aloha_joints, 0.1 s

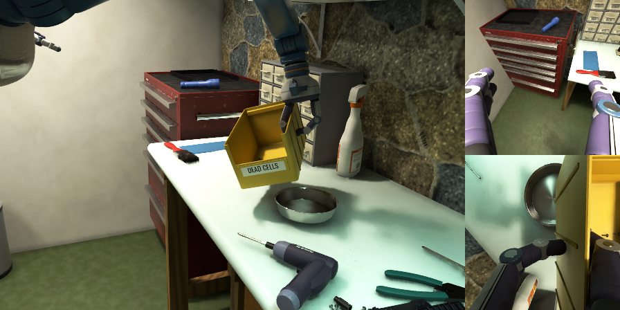R joints 129 49 75 -60 -54 -97, 489 -618 177, -13 -28 -95, -12 96 -26, 0, tips 0 20 124, 12 36 148, -12 35 147. L joints 169 71 134 25 21 -18, 568 261 355, 82 -34 -47, -44 -89 -11, 126, tips 0 75 145, 12 -74 147, -12 -74 147. Torso joints 824. Camera -464 -795 441, 88 35 -32, 37 -93 3
[2.944, 1.233, 2.336, 0.434, 0.361, -0.308, 1.00, 0.000, 0.075, 0.145, 0.012, -0.074, 0.147, -0.012, -0.074, 0.147, 2.258, 0.859, 1.314, -1.052, -0.951, -1.691, 0.00, 0.000, 0.020, 0.124, 0.012, 0.036, 0.148, -0.012, 0.035, 0.147, 0.824]

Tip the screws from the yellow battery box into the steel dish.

[2.951, 1.249, 2.338, 0.464, 0.368, -0.348, 1.00, 0.000, 0.075, 0.145, 0.012, -0.074, 0.147, -0.012, -0.074, 0.147, 2.377, 0.973, 1.353, -1.243, -0.991, -1.502, 0.00, 0.000, 0.032, 0.106, 0.012, 0.018, 0.145, -0.012, 0.018, 0.144, 0.824]
